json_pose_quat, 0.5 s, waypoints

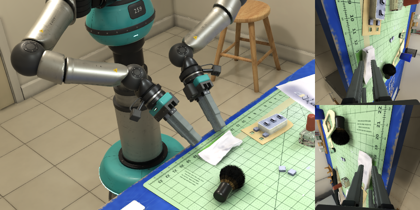R 483 -191 801, 74 17 -65, -67 5 -74, 18. L 488 -100 799, 75 -20 -63, 64 1 77, 16. Camera 1227 -923 1571, -65 54 -53, 69 72 -10
{"right": {"position": [0.483, -0.191, 0.801], "rotation": [0.351, -0.650, 0.636, -0.224], "gripper": 0.018}, "left": {"position": [0.488, -0.100, 0.799], "rotation": [0.365, 0.664, 0.610, 0.231], "gripper": 0.016}}

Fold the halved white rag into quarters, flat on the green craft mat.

{"right": {"position": [0.495, -0.192, 0.810], "rotation": [0.296, -0.551, 0.757, -0.188], "gripper": 0.025}, "left": {"position": [0.492, -0.090, 0.810], "rotation": [0.350, 0.674, 0.632, 0.155], "gripper": 0.023}}
